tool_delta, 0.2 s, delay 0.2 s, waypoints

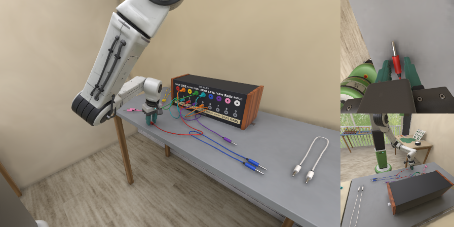R -124 433 775, -16 97 20, 77 0 63, 30. Base. Camera 1289, -2 45 90, 100 3 0

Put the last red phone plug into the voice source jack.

R500500500501501500470 B500500500
